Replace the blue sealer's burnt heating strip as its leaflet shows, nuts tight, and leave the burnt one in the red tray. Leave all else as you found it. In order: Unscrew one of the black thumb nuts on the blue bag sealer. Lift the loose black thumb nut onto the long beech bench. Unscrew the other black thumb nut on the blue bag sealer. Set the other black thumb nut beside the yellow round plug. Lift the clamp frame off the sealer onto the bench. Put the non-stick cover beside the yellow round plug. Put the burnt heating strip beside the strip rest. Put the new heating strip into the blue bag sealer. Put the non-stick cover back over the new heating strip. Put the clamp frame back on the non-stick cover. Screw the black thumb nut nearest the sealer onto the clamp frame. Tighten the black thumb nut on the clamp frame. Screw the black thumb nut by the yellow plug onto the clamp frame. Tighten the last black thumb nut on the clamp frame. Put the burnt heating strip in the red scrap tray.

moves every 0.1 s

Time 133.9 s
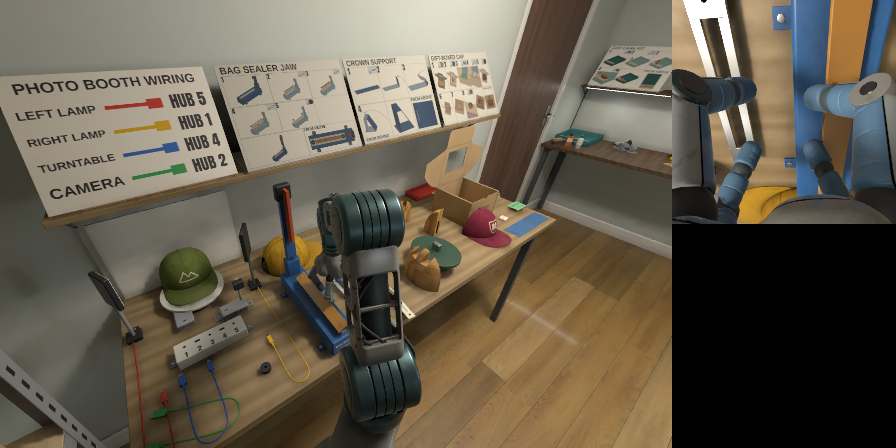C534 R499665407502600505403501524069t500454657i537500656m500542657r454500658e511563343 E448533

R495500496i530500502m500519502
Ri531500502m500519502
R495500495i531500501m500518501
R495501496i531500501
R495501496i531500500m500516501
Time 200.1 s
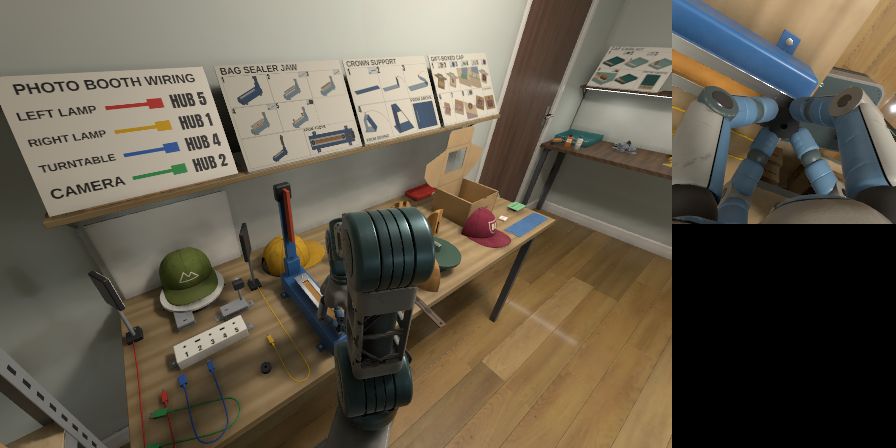C533 R504664378500600500534500406023t500479657i520500657m500521657r480500657e514557320 E448533

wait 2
Rt500505498i492500496m500492496r508500496
Rt500500499i499500500m500499500r501500500
Rt500498500i502500500m500502500r498500500
R500500500500496500500t500496500i504500500m500504500r496500500
R500500500500475500500t500495500i506500499m500505499r493500499
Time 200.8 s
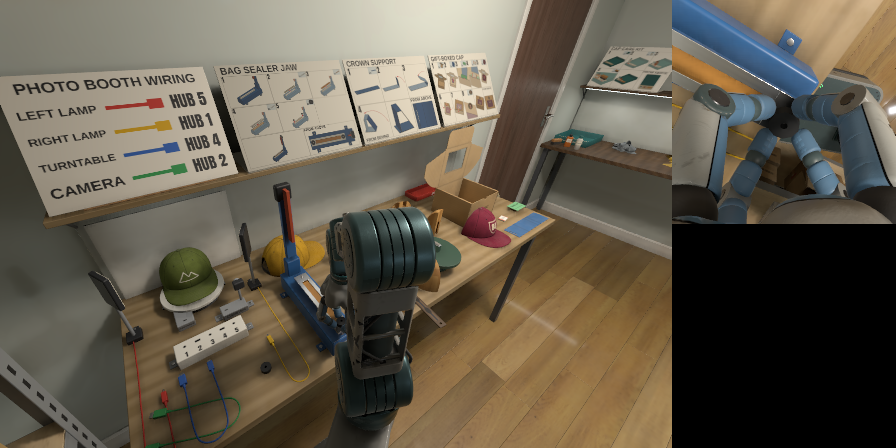C533 R504664378500600500540500408030t500476657i524500657m500524657r476500658e515557320 E448533

R500500500500453500500t500495501i506500500m500505500
R500500500500443500500i504500500r496500500
R500500500500441500500r499500500e511501502
R500500500500440500500
R500500499500440501500
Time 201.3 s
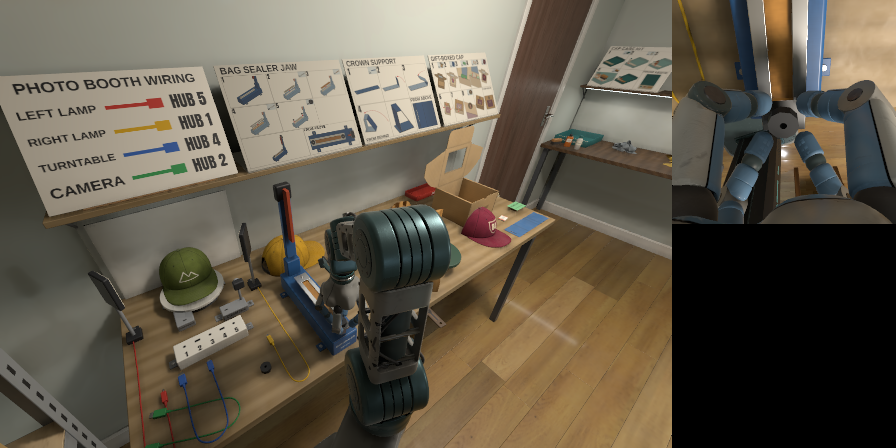C533 R504664378500600500599500489038t500472658i529500657m500528657r471500657e519558321 E448533

R499500500500440501500
R500500500500440500500
R500500500500440500500
R500499500500441500500
R500500500500441501500
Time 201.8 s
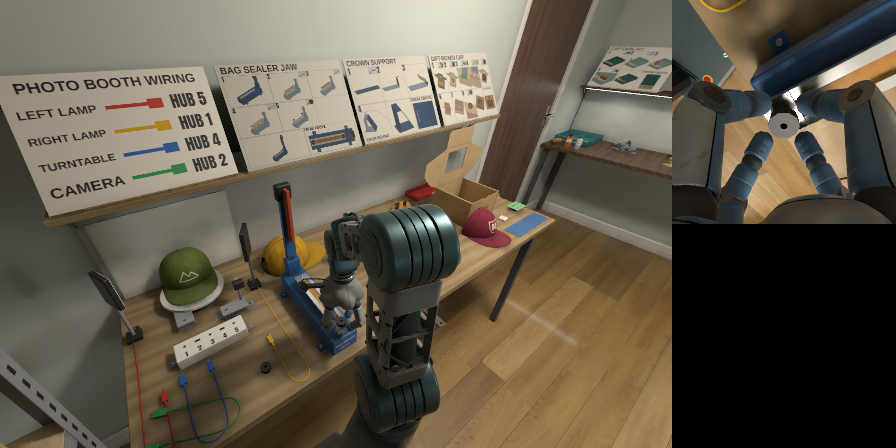C533 R504664378500600500555500583038t500472658i529500657m500528657r471500657e521558322 E448533

R500500500500440501500e508501501
R500500500500440500500
R500500499500440500500
R500500500500441500500
R500500500500441500500
